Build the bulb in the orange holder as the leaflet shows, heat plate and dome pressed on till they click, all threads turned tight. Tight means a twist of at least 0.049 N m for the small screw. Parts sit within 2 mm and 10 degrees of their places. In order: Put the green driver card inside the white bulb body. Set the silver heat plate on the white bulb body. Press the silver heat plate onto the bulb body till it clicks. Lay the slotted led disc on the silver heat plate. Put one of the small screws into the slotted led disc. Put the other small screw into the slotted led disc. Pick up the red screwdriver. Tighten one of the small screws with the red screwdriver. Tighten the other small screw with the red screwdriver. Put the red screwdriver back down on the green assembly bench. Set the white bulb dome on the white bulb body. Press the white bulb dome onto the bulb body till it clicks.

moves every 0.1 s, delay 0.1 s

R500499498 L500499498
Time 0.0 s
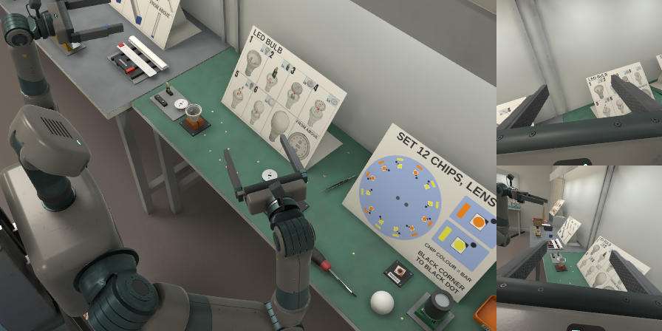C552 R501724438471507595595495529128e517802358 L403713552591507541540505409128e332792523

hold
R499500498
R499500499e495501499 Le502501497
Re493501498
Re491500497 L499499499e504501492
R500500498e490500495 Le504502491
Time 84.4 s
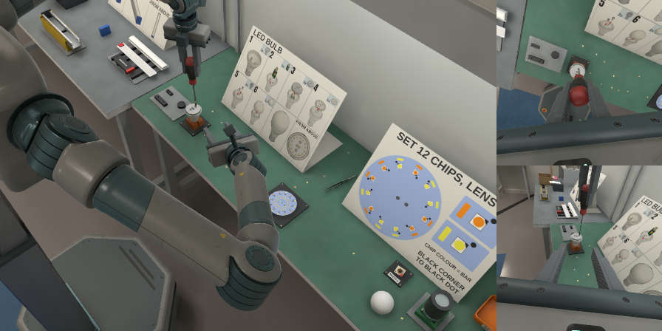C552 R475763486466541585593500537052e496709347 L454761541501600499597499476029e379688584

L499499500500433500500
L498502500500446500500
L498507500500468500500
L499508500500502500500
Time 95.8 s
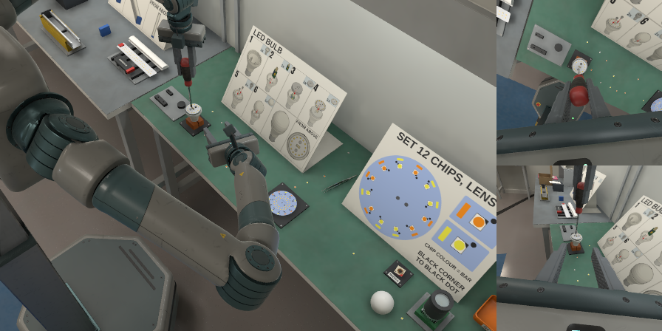C552 R475763486466541585593500537052e496709347 L451759538501600499599499488029e379683584

L497499499500439500500
L498498499500457500500
L498499499500477500500
hold
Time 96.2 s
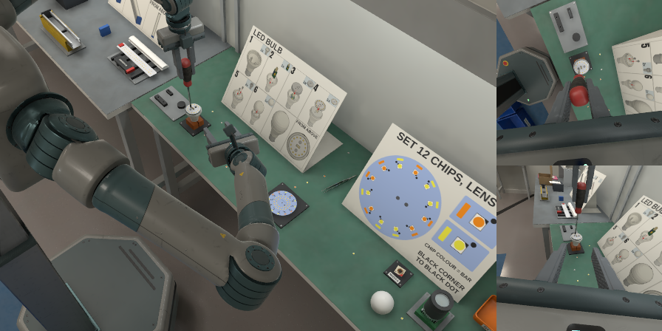C552 R475763486466541585593500537052e496709347 L450759538501600500583499555029e378683584

hold
hold
L498501500
L498504501499501500500
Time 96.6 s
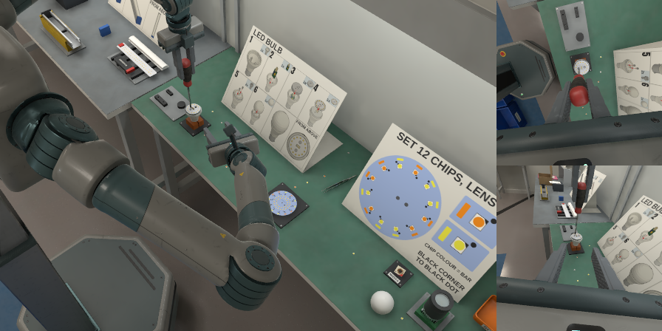C552 R475763486466541585593500537052e496709347 L450759538501600500579499561029e379683584

L497506501
L498506501
L498505500
L499504500500504500500
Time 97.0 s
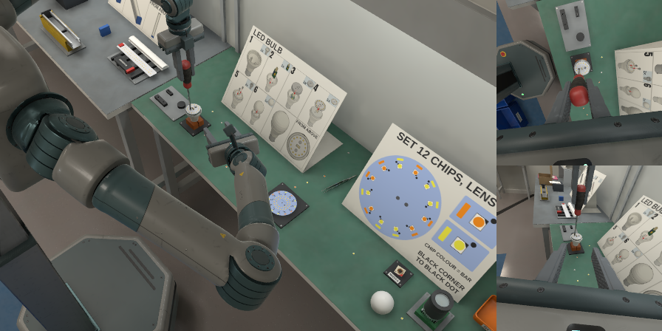C552 R475763486466541585593500537052e496709347 L450761538501600499580500560029e378684585

L499504500500522500500
L499504500500543500500
L499504500500559499500
L498504500500565499500
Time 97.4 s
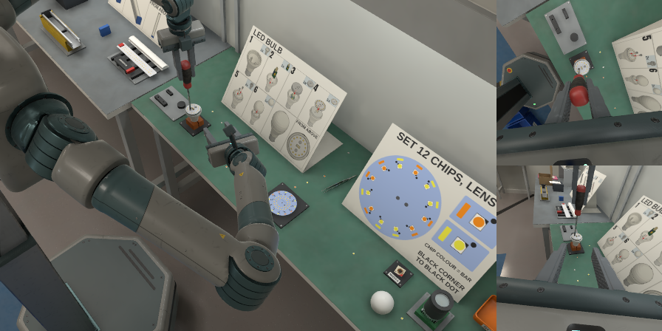C552 R475763486466541585593500537052e496709347 L450761538500600499594500533029e379684584

L498504500500566499500
L498504500500567500500e502499499
L499504500500567500500e502498499
L499504500500567500500
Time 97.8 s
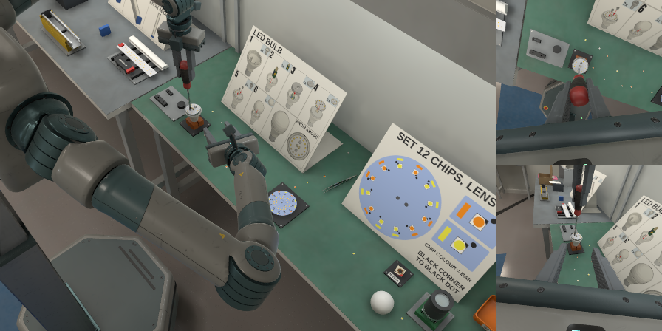C552 R475763486466541585593500537052e496709348 L450761538500600499590500456029e379684584

L499504500500567500500
L498504501500567500500
L498504501500567499500
L498504501500567499500
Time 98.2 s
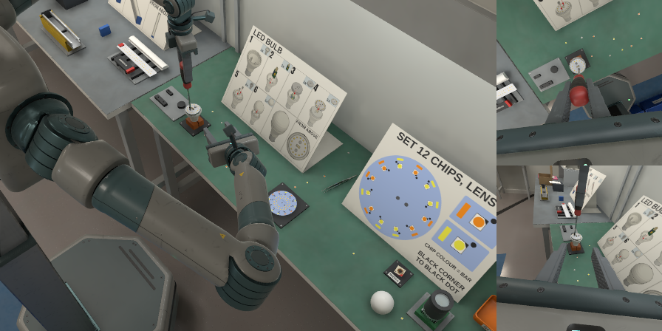C552 R475763486466541585593500537052e496709347 L450761538499600499531500405029e380683584

L498504501500567500500e502500499
L498504501500567500500e502498499
L499504500500567500500
L498504500500563500500
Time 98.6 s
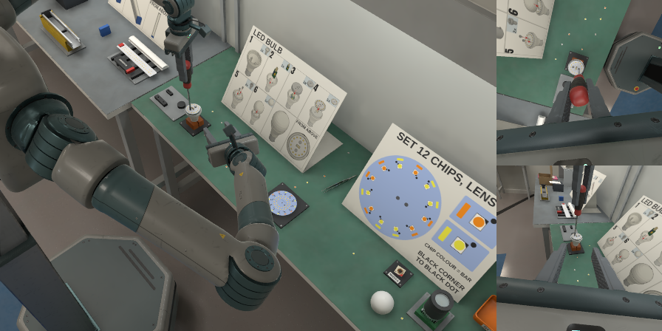C552 R475763486466541585593500537052e496709347 L450761538499600500453499412029e380683584

L498499501500543500500
L498495501
hold
L499495500
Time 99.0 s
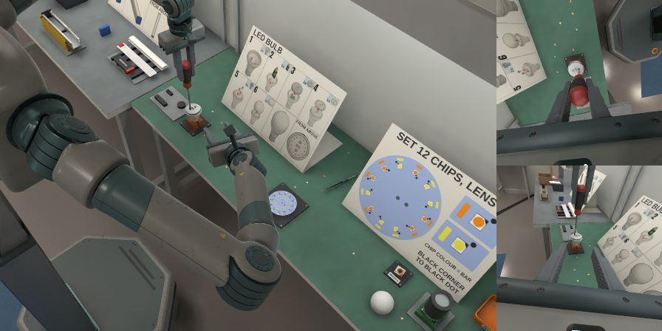C552 R475763486466541585593500537052e496709347 L450761538499600500418499442029e380682584

hold
R498499500
hold
L498499500500496499500
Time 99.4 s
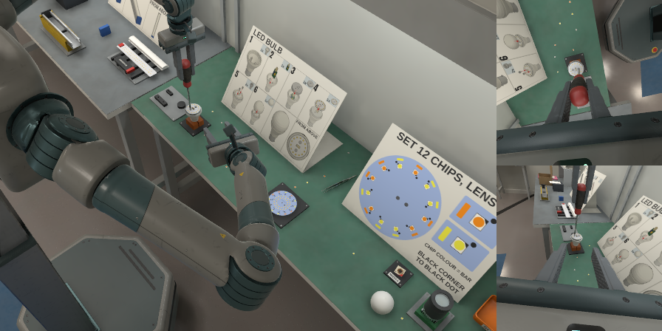C552 R475763486466541585593500537052e496709347 L450760538499600500418499443029e380682584

L498499500500478499500
L498499500500457500500
L499499500500442500500
L499499500500436500500e502500499
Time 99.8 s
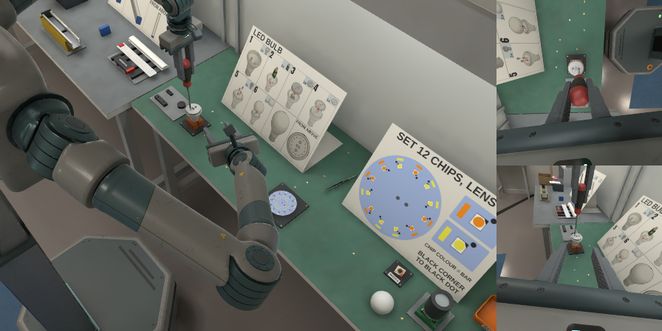C552 R475763486466541585593500537052e496709347 L450760538499600500440499420029e379682584

L499499500500435500500
L498499500500434500500
L498499500500434500500
L498499500500434500500
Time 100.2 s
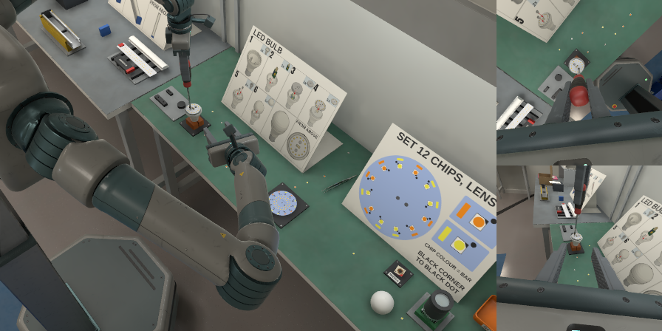C552 R475763486466541585593500537052e496709348 L450760538499600499514499401029e379682584

L499499500500434500500e501500500
L499499500500434500500
L499499500501435500500
L498499500500435500500
